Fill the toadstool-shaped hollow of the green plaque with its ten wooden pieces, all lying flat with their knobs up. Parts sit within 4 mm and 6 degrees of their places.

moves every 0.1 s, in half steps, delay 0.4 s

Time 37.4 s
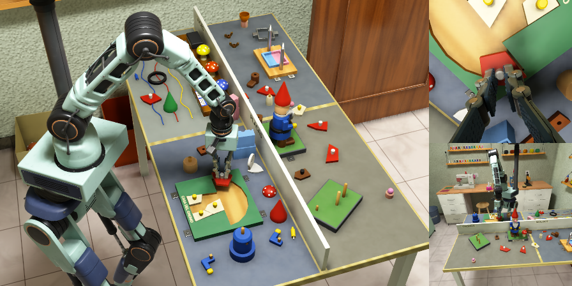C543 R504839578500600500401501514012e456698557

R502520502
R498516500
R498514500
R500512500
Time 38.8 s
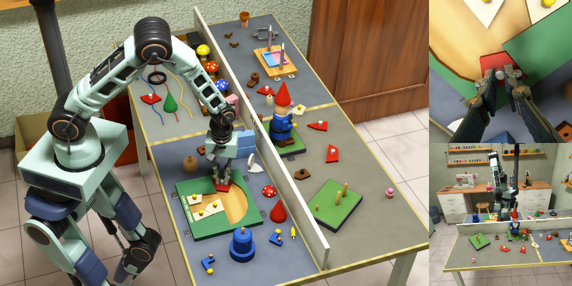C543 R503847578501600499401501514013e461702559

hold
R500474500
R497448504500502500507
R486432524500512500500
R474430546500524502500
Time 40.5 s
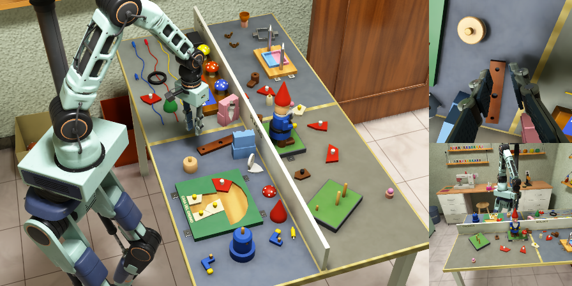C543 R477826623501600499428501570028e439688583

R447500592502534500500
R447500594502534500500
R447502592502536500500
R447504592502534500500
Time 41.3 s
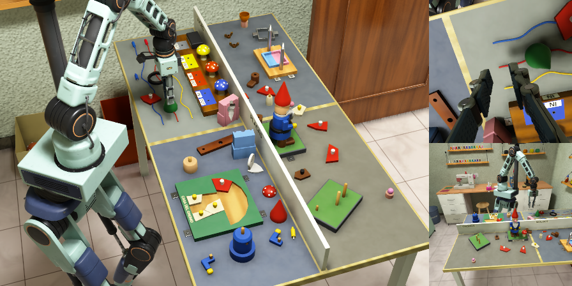C543 R453826664500600500474500596028e429694607

R459528570502528500500
R470534556502524500500
R482534531502516500500
R491530515502510498500
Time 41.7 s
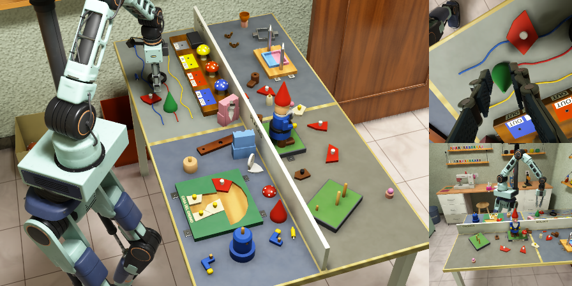C543 R442830683500600499499501600028e423702620

R499516504502506498500
R500504502
hold
hold
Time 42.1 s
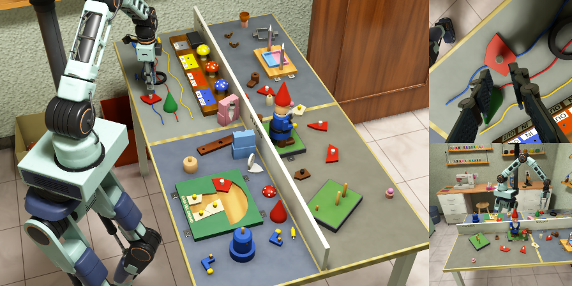C543 R437837692500600499513501599028e421709628

R496518499
R492534499
R492542499
R496540499
R500532498
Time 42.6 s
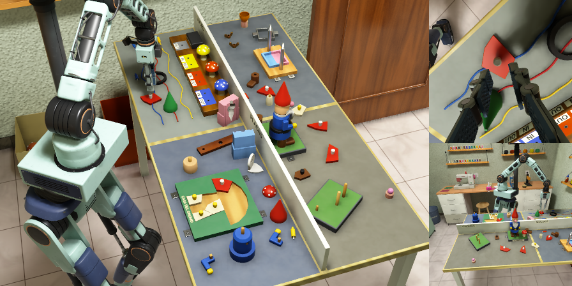C543 R437838692500600500514500599028e421710629

R500522500
R500512500
hold
hold
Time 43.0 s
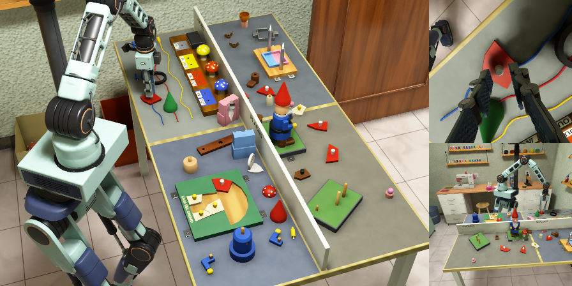C543 R436847692500600500514500599028e421714632

hold
R500500500500500500472
hold
hold
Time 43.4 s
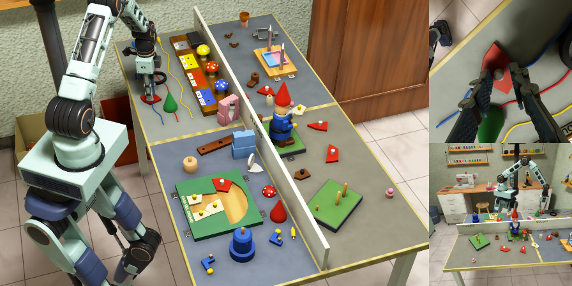C543 R436849692500600500514500599028e421715633

hold
hold
hold
hold
hold
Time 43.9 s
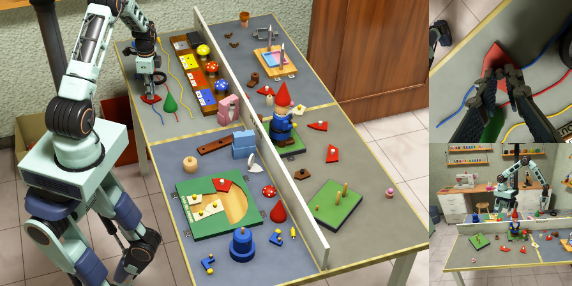C543 R436849692500600500514500599013e421715633

R500474500
R500446498500498500500
R503422492500492500500
R509412483500484502500
R518414465498480502500
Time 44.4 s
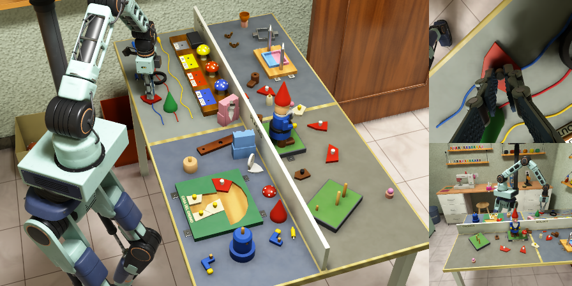C543 R436847692500600500514500599012e421714632

R530424444498476502500
R540450424498474502500
R546474413500474500500
R548490409500476500500
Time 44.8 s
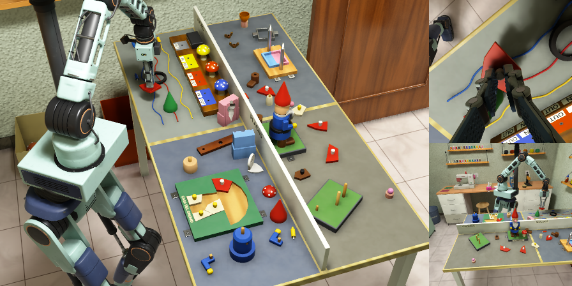C543 R438829687500600501503499600012e421702622

R548496409498476500500
R549500407498474502500
R549502407498474502500
R549500407498476500500
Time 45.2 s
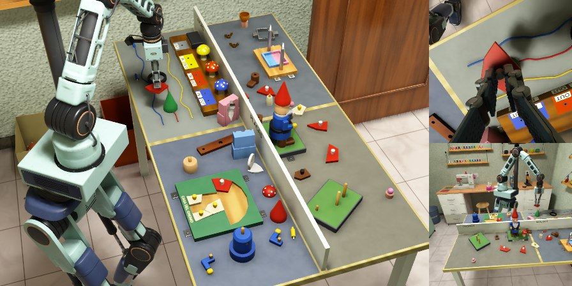C543 R448821669500600501484499599012e425693607

R549500407498476500500
R549500407500476500500
R549500407500474500500
R549500407498474500500
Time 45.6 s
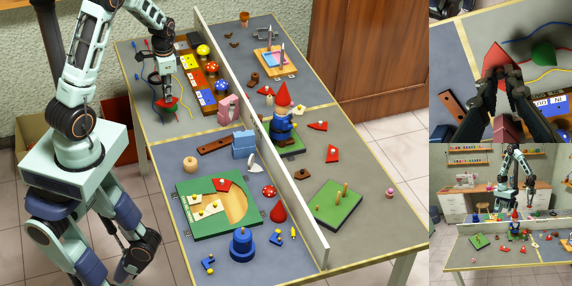C543 R459821648500600500465500594012e429688595

R549500407498474500500
R549500407498474500500
R549500407498476500500
R549500407498476500500
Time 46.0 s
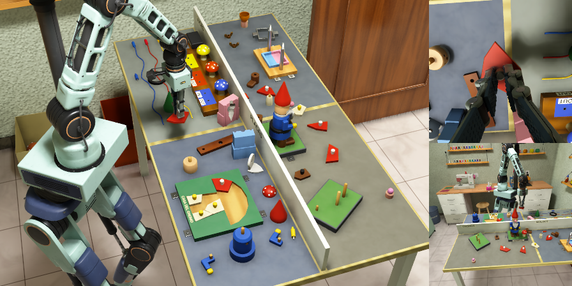C543 R468821630500600501449499586012e431686586

R549500407500474500500
R549498407500474500500
R549500407498474500500
R548500409498474500500
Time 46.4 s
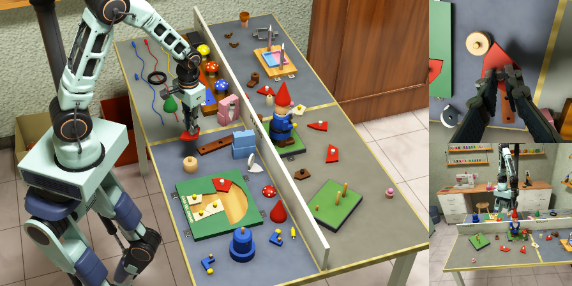C543 R481821607500600500432500574012e434684574

R551500407498476500500
R549504405500476500500
R549508407500474498500
R548514409498474498500
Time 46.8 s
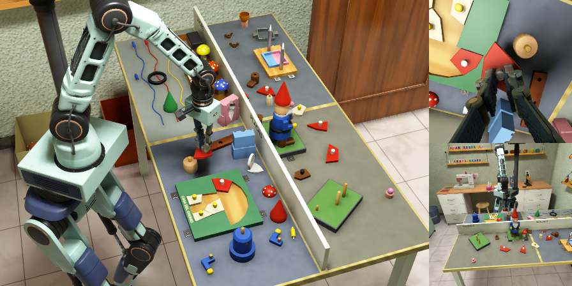C543 R492821586500600501419499559012e438685565

R548518411498474498500
R545530414498476500500e539530462
R540540424500476500500e543534465
R530548444500480498500e540536468
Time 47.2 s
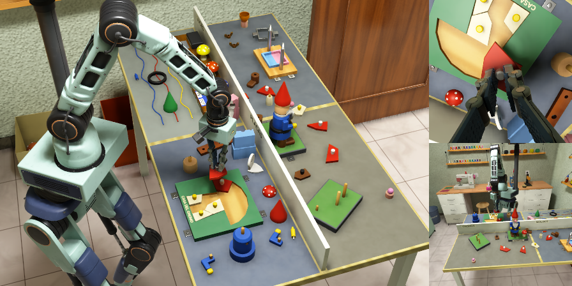C543 R503823565500600501409499542012e444689555

R521552463498484498500e535534474
R511546482498488498500e529528485
R505534497500492498500
R500518500
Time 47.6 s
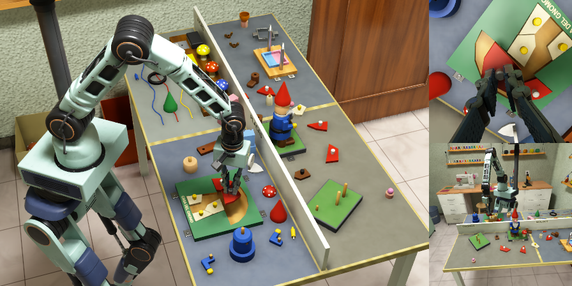C543 R512831549499600501403499525012e453696546

hold
hold
R500512502
R502524502
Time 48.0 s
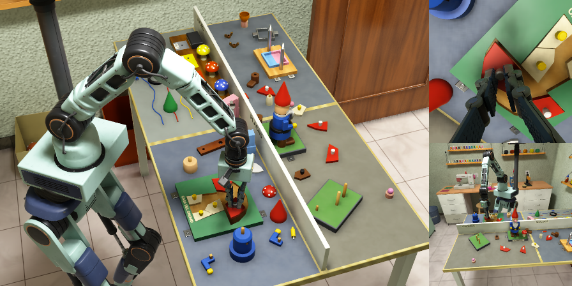C543 R513839546500600501402500519012e458701544

R502526502
R500520502
R500516500
R500514498
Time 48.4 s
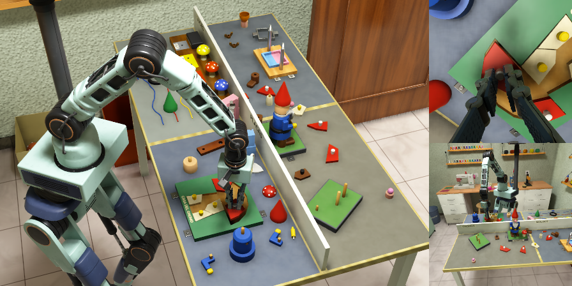C543 R513842547500600501402500519012e459702544

R500512498
R500510500
R500506500
hold
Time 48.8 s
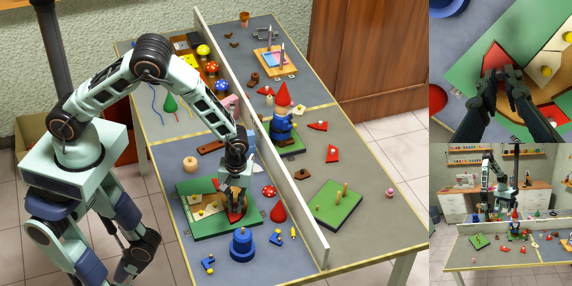C543 R513846547500600501402500519012e462705544

hold
R500502500498500502510
R500502500500500502508
hold
hold
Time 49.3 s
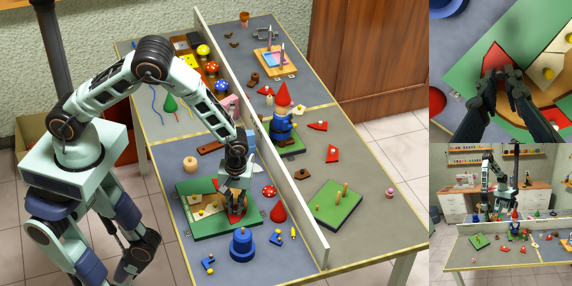C543 R513847547501600501402500519012e462705543

hold
hold
R500480500
R500456500498500500507
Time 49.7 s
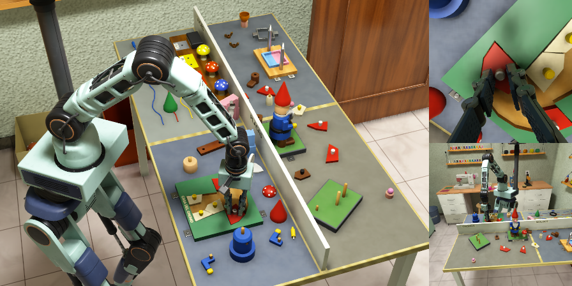C543 R513847547500600501402500519021e462706544

R500434500
R500420500
R500414500
R498418500
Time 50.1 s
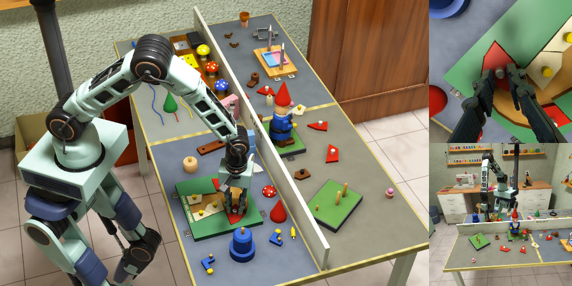C543 R513842547500600500402500519022e460703544

R500432500
R502442500
R500456500
R500470498
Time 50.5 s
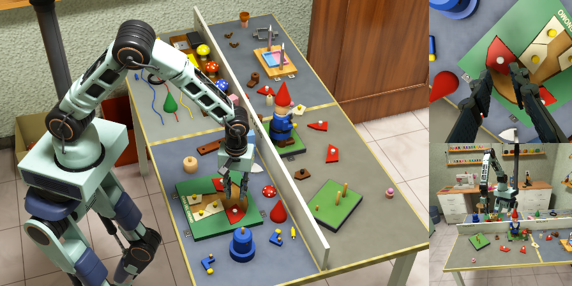C543 R513824547500600500402500519028e449694546

R500486500
hold
hold
hold
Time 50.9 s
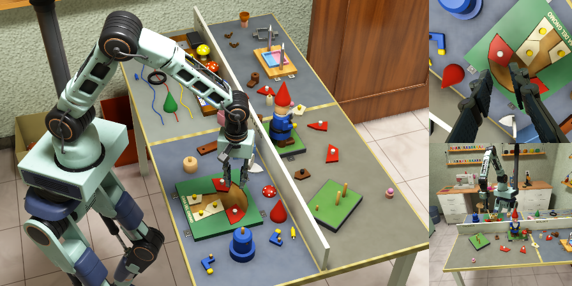C543 R513814547500600500402500519028e444690547

B501503506
B503508517
B505514529
B506520540
B507525550
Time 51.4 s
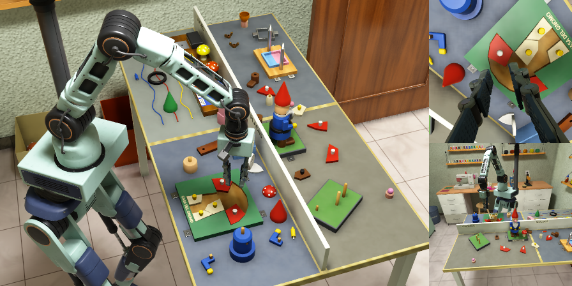C543 R513814547500600500402500519028e444690547

B508528558
B509532566
B509534569
B509536573
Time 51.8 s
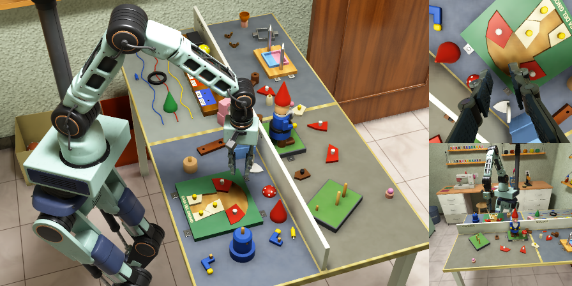C543 R519814565500600500400500509028e451690560

B510536573
B510535571
B509533568
B508531564
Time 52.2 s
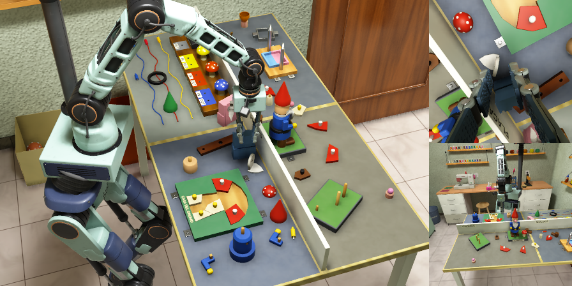C543 R525814603500600500401500489028e459690586

B508528558
B507523548
B505518538
B504513528
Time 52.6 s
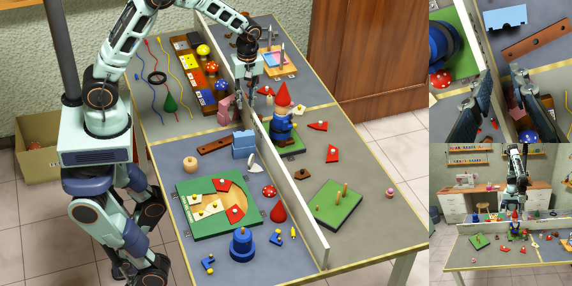C543 R522814644500600500405500467028e462690613

B502507516
hold
hold
hold
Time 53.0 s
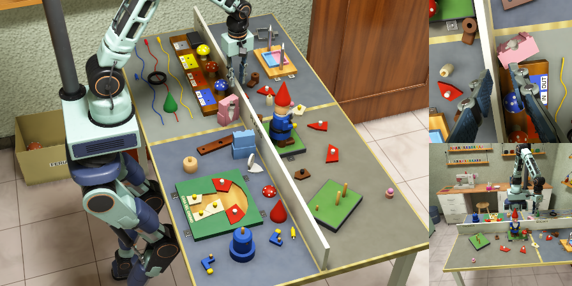C543 R516814670500600499411500454028e461690628

hold
hold
hold
R516500515500502500500
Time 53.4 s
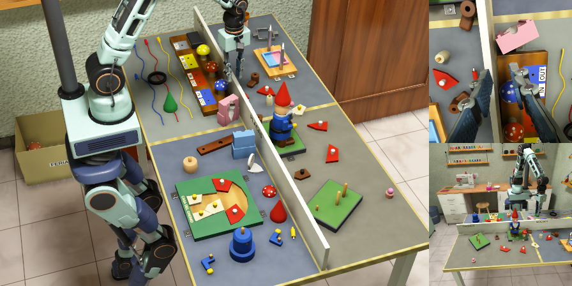C543 R515814672500600500412500453028e461690629

R536500532500506500500
R555502548500510500500
R566502557500514500500
R571502563500516500500
R575506565499518498500
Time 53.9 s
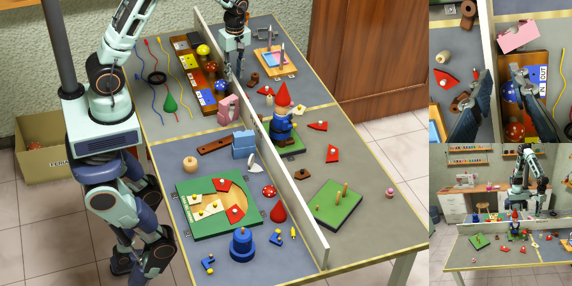C543 R517813675500600500411500454028e463692631

R572522564500518497500
R565538560502518499500
R554558546502518499500
R539572532500516497500
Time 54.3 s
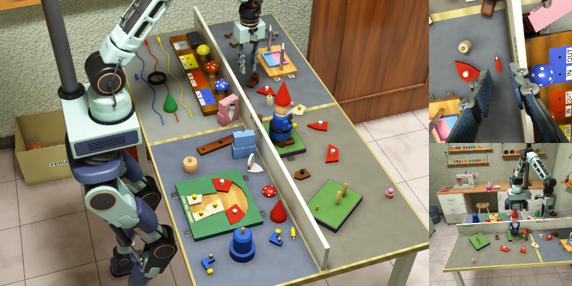C543 R532814688499600500407499464028e474704640

R523572520502514496500
R512560511503512497500
R504546505502508499500
R501532502502506499500
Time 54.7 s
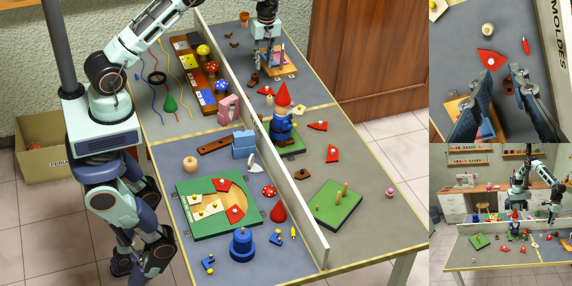C543 R545824699499600499403499477028e484721650

R500516500
hold
hold
R500500500
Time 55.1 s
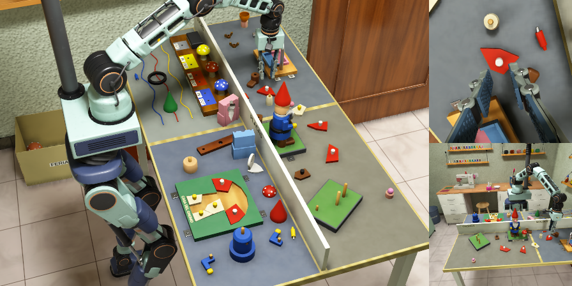C543 R547836702500600500401499485028e486727652

R500502500
R500510500500494500500
R500518500500488500500
R500526500500482500500
R501530502500480500500
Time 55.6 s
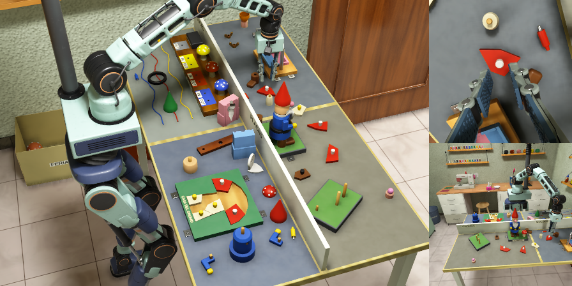C543 R547837702500600500401500486028e486727652

R500532500500484500500
R500528500500488500500
R500524500
R500520500
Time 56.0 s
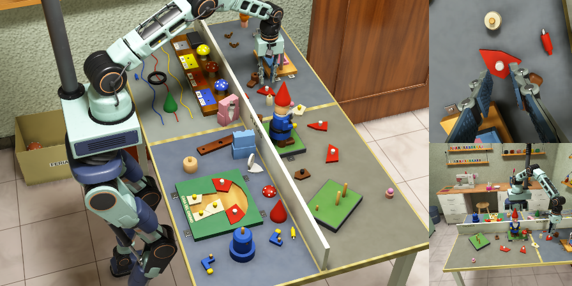C543 R547842701500600500403500476028e488730652

R502510499
hold
R500500500
hold
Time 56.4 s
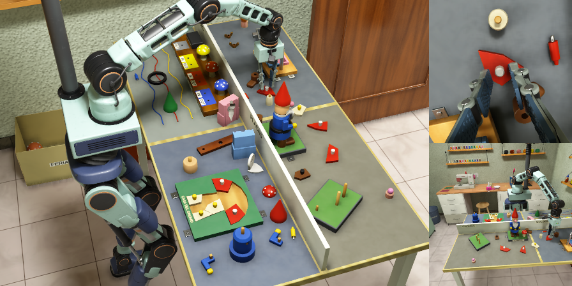C543 R547848702500600500405500469028e489734653

R500500500500500500472
hold
hold
hold
hold
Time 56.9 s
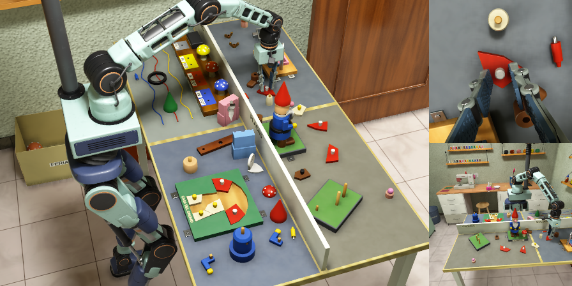C543 R547849702500600500405500469027e489734653

hold
hold
hold
R500474500
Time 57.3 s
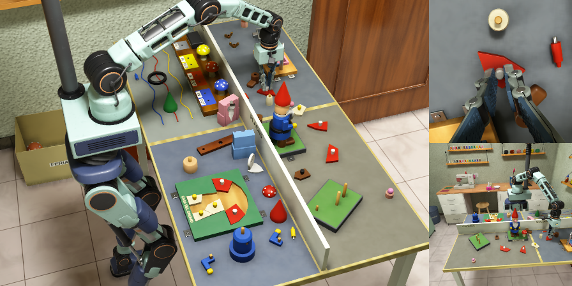C543 R547849701500600500405500469013e489734653

R500448500500504500500
R497428497500518500500
R495420491500536500500
R491418481498548501500
R485422471498554501500
R479436457500556500500
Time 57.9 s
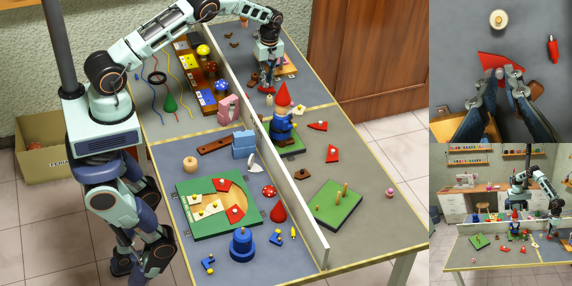C543 R547841701500600500404500472013e487728651

R474446446500556500500
R472462434498556501500
R468476427498554501500
R464488425498556501500
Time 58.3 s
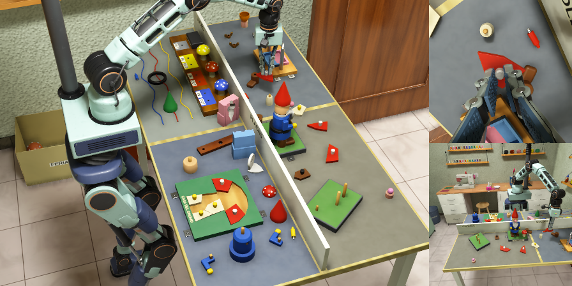C543 R545826697500600500400500504013e482718649

R463494424498556501500
R467500425498554501500
R470500423500556500500
R470500423500554500500
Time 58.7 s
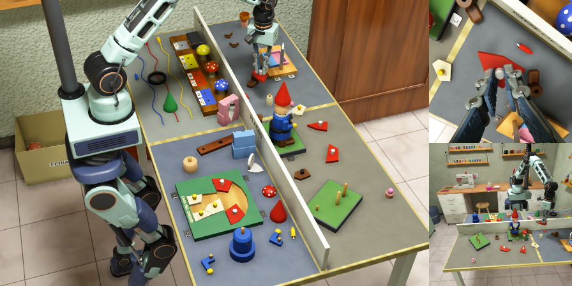C543 R538816681501600500413500550013e471701641

R470500423498554501500
R471500422498556501500
R473500420498556501500
R476500420500556500500
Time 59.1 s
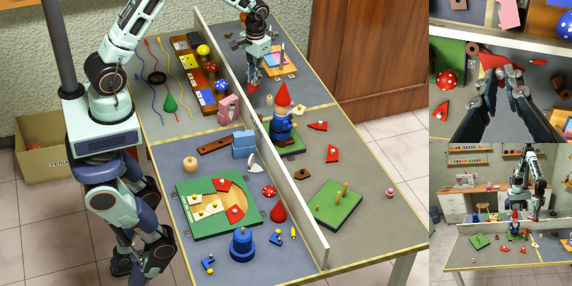C543 R531816665501600500442500582013e464694635

R478500421500554500500
R478500421498554501500
R479498418498556501500
R481500418498556501500
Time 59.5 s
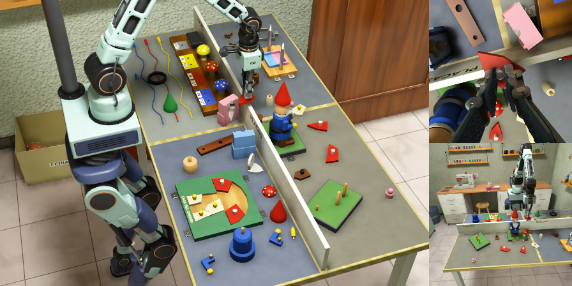C543 R524816647500600500482500598013e458689630

R483500419500554500500
R486500420500554500500
R486498417498556501500
R489500417498556501500
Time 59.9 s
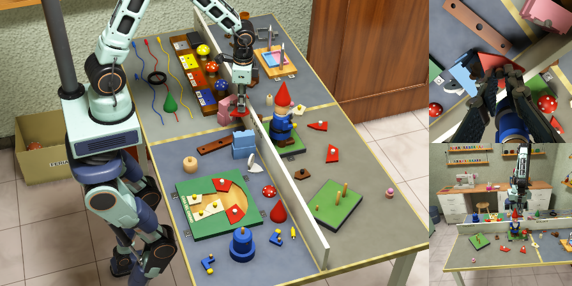C543 R520816629500600500524500597013e455686625

R490500419497554500500
R490500419497554500500
R493502419500554500500
R494506417500556500500
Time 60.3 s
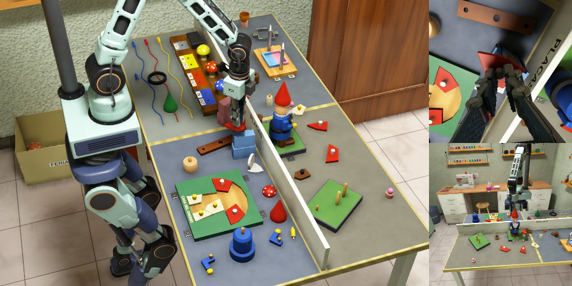C543 R517816611500600501562500578013e454685621

R494512417497556500500
R495524425497554500500
R495538430499554498500e547528490
R495552443500554500500e553534491
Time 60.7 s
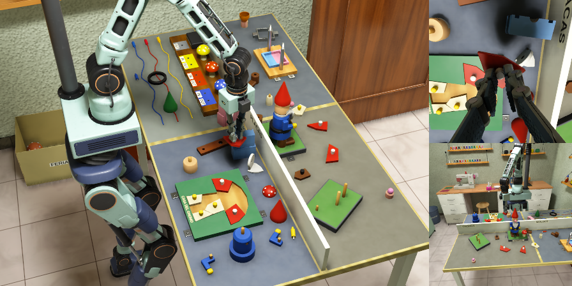C543 R515816592500600501589500545013e457686617

R497560457499552498500
R499560472497544500500
R498554486500536500500
R499542496499526498500
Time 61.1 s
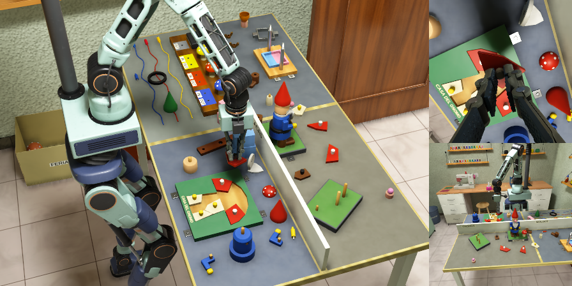C543 R514823576500600500600500504013e467692614

R499530498499516498500
R498518501500508500500
hold
hold
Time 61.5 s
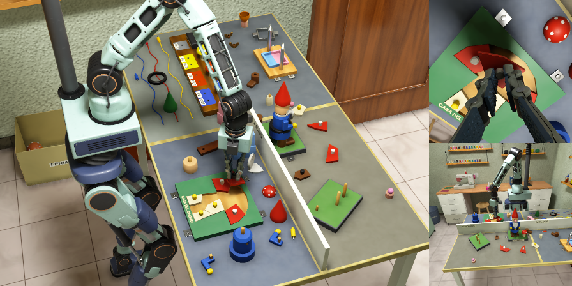C543 R513836570500600500596501472013e476699612

hold
R506506498
R509512495
R508518493
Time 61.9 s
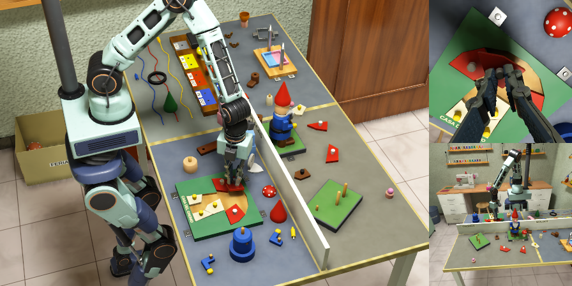C543 R513839570500600500594500467013e477701612

R505520496
R502518499
R501514502
R500512500
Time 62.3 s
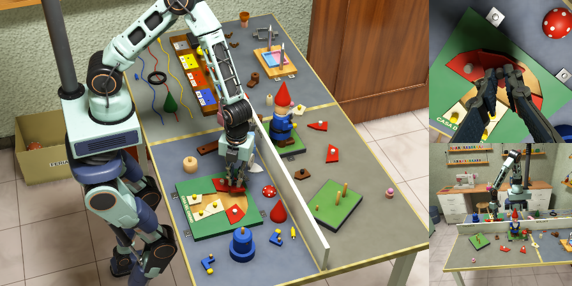C543 R515841569500600500594500467013e480703611

R502512499
R502512499
R501512502500498500500
hold
